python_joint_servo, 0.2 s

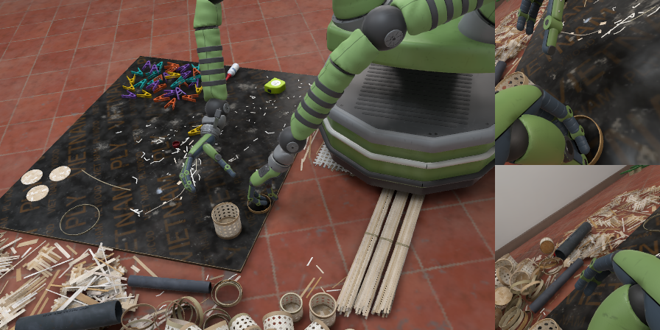R joints 86 78 27 93 -82 -39 55, 496 -516 130, 61 62 -50, 71 -71 0, 116, tips 15 -25 142, 23 106 144, 6 106 144. L joints -52 113 -9 51 -21 2 16, 434 -361 34, -7 10 -99, -53 84 12, 21, tips 15 -23 147, 23 -59 144, 6 -59 144. Torso joints 17. Camera 1305 38 1101, -64 -34 -69, -37 92 -11
right.servo_j([1.508, 1.361, 0.471, 1.629, -1.424, -0.678, 0.953])
right.gripper.move(0.116)
right.move_thumb(0.015, -0.025, 0.142)
right.move_index(0.023, 0.106, 0.144)
right.move_middle(0.006, 0.106, 0.144)
left.servo_j([-0.902, 1.971, -0.159, 0.885, -0.362, 0.043, 0.283])
left.gripper.move(0.021)
left.move_thumb(0.015, -0.023, 0.147)
left.move_index(0.023, -0.059, 0.144)
left.move_middle(0.006, -0.059, 0.144)
torso.move(0.017)

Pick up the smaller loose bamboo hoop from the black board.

left.servo_j([-0.897, 1.984, -0.158, 0.869, -0.364, 0.045, 0.281])
left.move_middle(0.006, -0.060, 0.144)
